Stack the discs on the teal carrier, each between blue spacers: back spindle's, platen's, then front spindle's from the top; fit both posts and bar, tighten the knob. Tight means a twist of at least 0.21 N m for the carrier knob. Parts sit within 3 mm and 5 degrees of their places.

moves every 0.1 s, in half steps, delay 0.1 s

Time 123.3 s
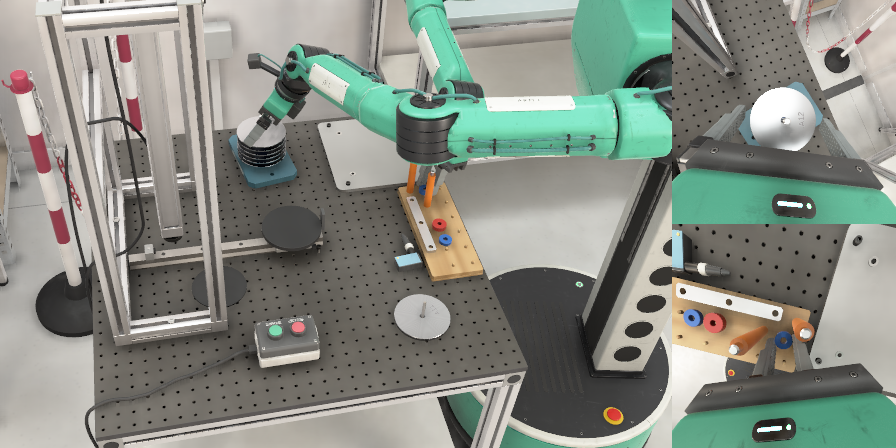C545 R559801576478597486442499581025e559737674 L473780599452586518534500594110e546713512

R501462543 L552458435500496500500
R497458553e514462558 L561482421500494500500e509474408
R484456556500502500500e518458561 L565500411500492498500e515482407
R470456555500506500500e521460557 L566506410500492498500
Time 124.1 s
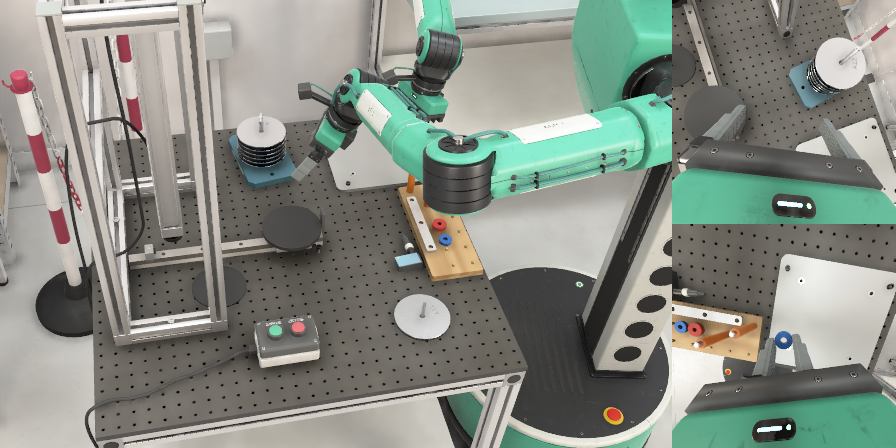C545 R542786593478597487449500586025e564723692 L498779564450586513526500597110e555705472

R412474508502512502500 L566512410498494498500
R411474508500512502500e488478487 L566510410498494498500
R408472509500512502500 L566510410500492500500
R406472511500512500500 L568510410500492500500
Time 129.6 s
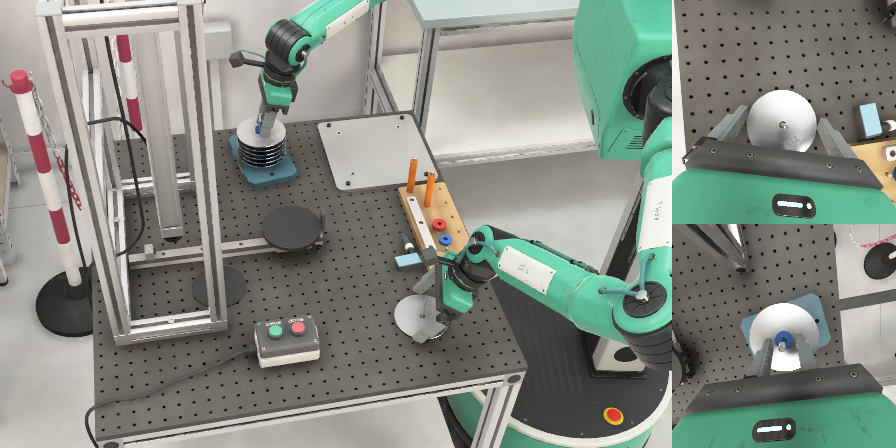C545 R471789602474597496480499598034e553723668 L548806493449586503507500600104e615715419

R510472502 L504472503
R516448503 L504450503500500500493
R527436499498498502500 L499430506e513476495
R553458480498490502500e507478526 L488420520500502500500e494472501
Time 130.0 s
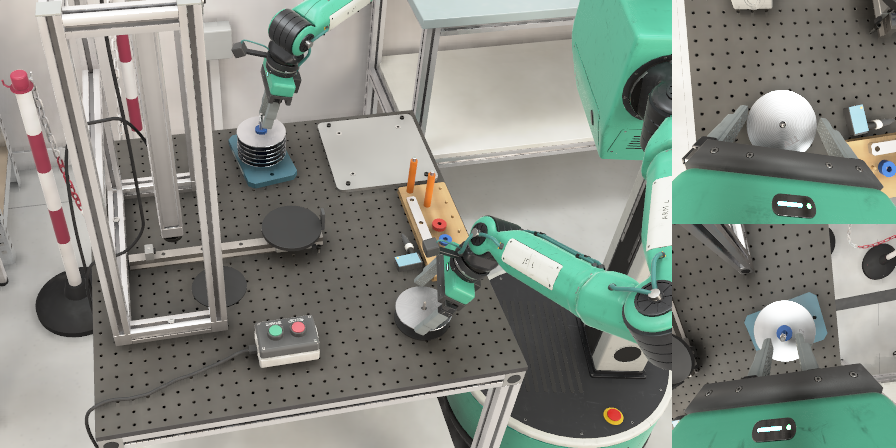C545 R475779602474596495479499598034e554719672 L548796493449586504507500600104e618711417

R576490461497480504500 L472420535
R584508450497476505500 L449438549498504500500
R587512447495476505500 L429458557498506500500
R589512447495476505500 L418470561500506500500
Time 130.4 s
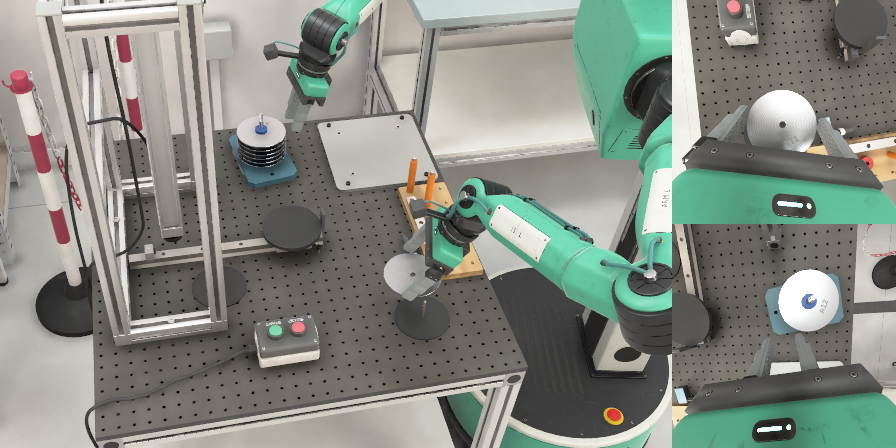C545 R492779591472595488464501593034e556719677 L537783503450586504510501599104e606707422

R591510447494476507500 L416474560500506502500
R591510447495476505500 L414476560500506502500
R591512447495476505500 L414476558500506502500e416484558
R589512445495476505500e498512491 L414476558500506502500e422480559
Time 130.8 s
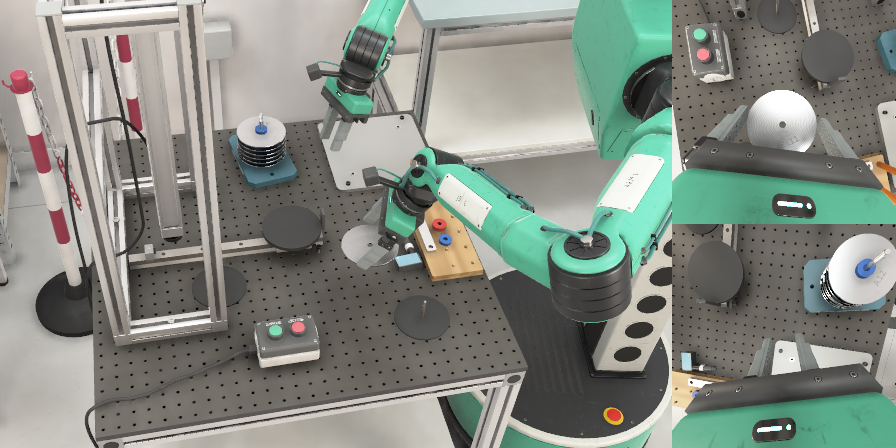C545 R512782579470593479447502585034e557723678 L518778516450586507514501599104e587703433

R591510447495476505500 L416476560500506502500e428484561
R591510447495476505500 L419476565502506500500e431488565
R591512445495476505500 L425478568500506500500
R589510445496476507500 L429476575500506502500
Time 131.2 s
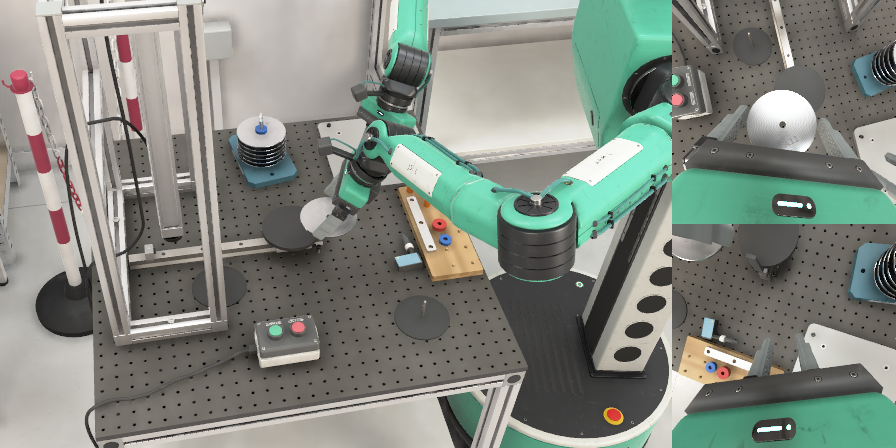C545 R531785567471591470432502573034e556726675 L500774530451586509519501598104e572700447

R589510447496476507500 L436474581500506502500
R591512445495476505500 L447476587500506502500
R591512445495476505500e492520460 L454476593502506502500
R589516445495478505500 L464476597502506500500
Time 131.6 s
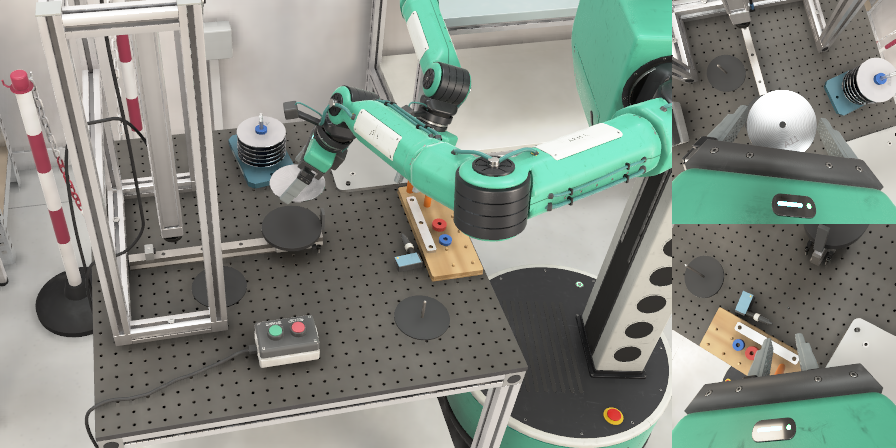C545 R551788554472588462420500560034e554731666 L487769549451586511524501597104e560699464

R583524444495480505500 L469476600500506500500
R566538448497484504500 L473478601500506502500e460496594
R544546454498490502500 L474476603500506502500e466494595
R527538469 L474476603500506500500e472498594
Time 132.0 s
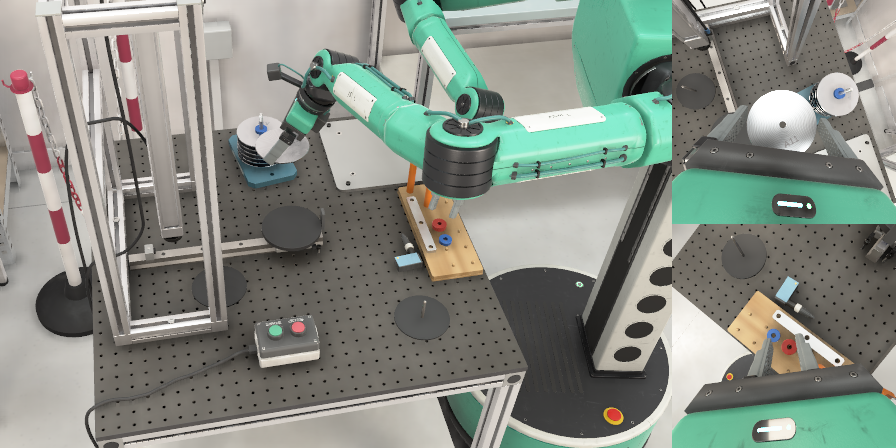C545 R565796543475587457413500550034e554739655 L480764571451586513528501596104e551697484

R514524482 L475480601502506500500e476504595
R506512493 L471488600502506502500
L469502598500506502500
L473526582500506502500
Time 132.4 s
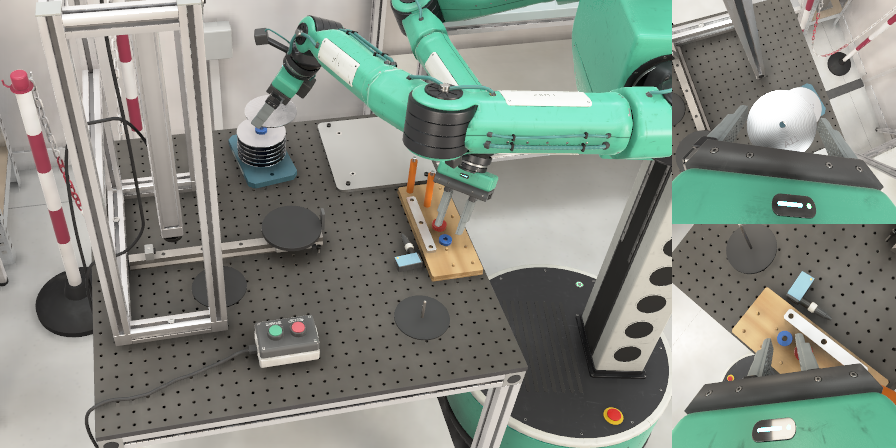C545 R567799540475587457413500549034e555742652 L473763593452587516532500595104e547700505

L475544560502504502500
L483542533
L491528514
L497512504500502500500
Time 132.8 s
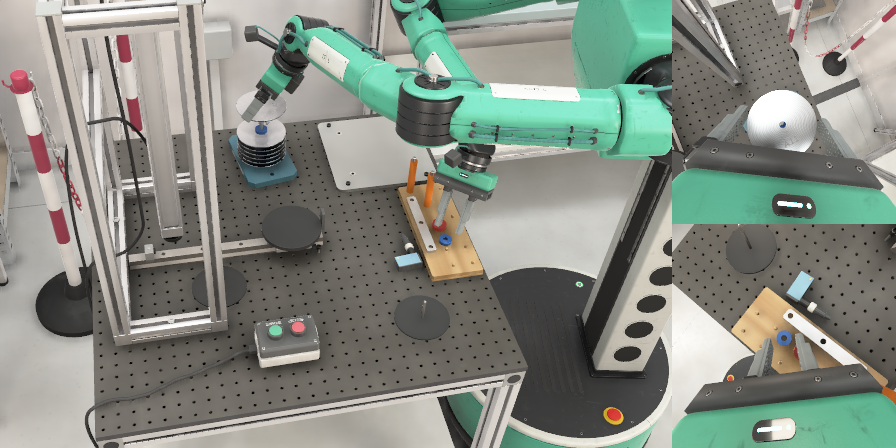C545 R567799540475587457413500549034e555742652 L469771603452586517534500594104e546707516

L502504498500502500500
hold
L502498498
hold
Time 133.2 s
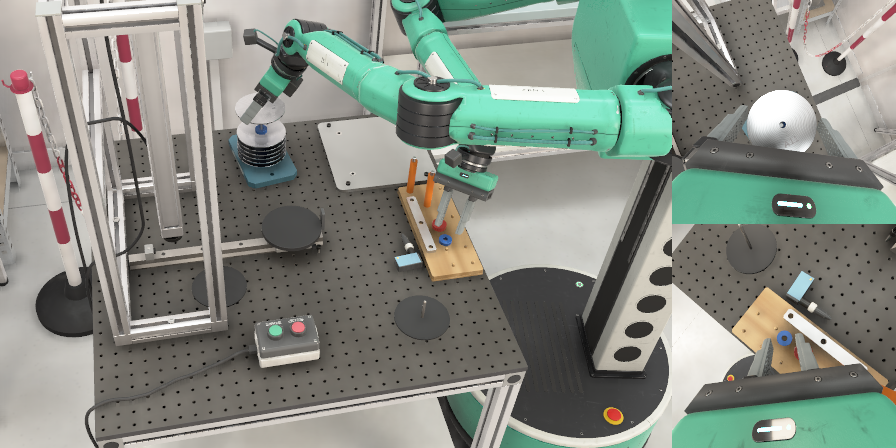C545 R567799540475587457413500549034e555742652 L469772603452586518535500594104e546707516

hold
R502500498 L504498499
R501500496 L505498497
L505498497
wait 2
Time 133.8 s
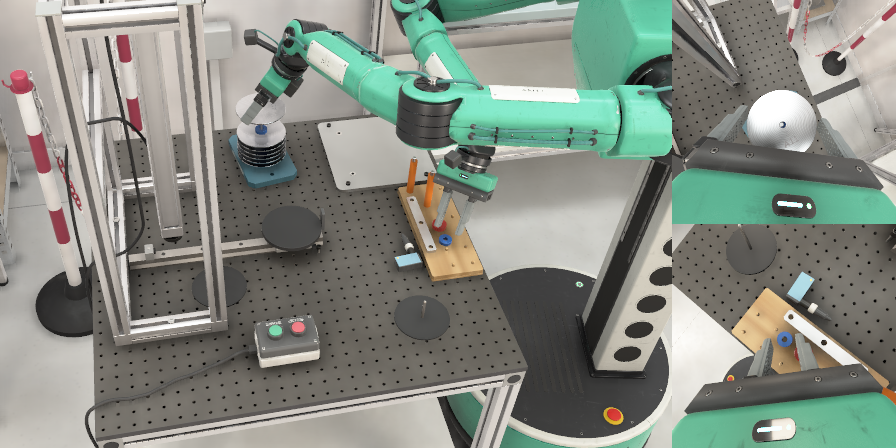C545 R567799540475587457413500549034e555742652 L469772603452586518535500594104e546707516

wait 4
R499508496 L502502498
R496518491500498502500 L502510498
R496520489 L502516498
R498518491 L502518498
